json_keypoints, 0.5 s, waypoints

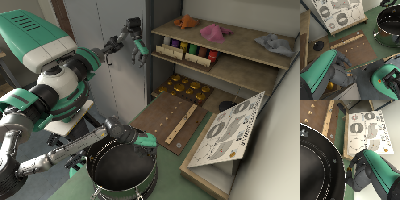R 553 -166 209, 24 -24 -94, 71 71 0, 3, tips 18 33 107, 18 57 108, 6 45 62, -10 42 56, -22 42 51. L 322 296 333, -30 -21 -93, -94 21 25, 18, tips 15 -24 125, 15 -70 126, 7 -43 74, -10 -40 66, -22 -39 60. Base. Camera 664 -488 833, -23 70 -68, 95 32 0
{"right": {"points": [524.3, -136.9, 321.6, 545.5, -174.2, 208.9, 561.4, -158.1, 208.9], "thumb": [17.7, 33.5, 106.6], "index": [18.4, 57.0, 108.4], "middle": [6.5, 45.1, 62.5], "ring": [-10.1, 42.4, 56.1], "little": [-21.8, 41.7, 51.1]}, "left": {"points": [357.1, 321.1, 444.9, 303.9, 300.2, 337.7, 339.4, 292.4, 328.2], "thumb": [14.8, -24.1, 124.7], "index": [14.7, -69.9, 125.8], "middle": [6.6, -43.3, 73.9], "ring": [-10.2, -40.4, 66.1], "little": [-21.6, -39.2, 59.7]}, "base": [0.0, 0.0, 0.000]}

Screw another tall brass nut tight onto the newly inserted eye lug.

{"right": {"points": [532.9, -136.7, 328.1, 511.0, -141.7, 209.8, 529.2, -133.8, 207.8], "thumb": [16.7, 38.5, 103.6], "index": [20.3, 50.0, 103.4], "middle": [6.5, 44.3, 63.3], "ring": [-10.0, 43.4, 56.1], "little": [-21.2, 40.9, 51.8]}, "left": {"points": [437.3, 294.2, 350.5, 359.9, 232.5, 280.2, 389.4, 232.3, 257.7], "thumb": [14.7, -24.2, 124.7], "index": [14.4, -69.7, 125.8], "middle": [6.6, -43.4, 74.2], "little": [-21.3, -39.3, 59.8]}, "base": [0.0, -0.2, -0.001]}
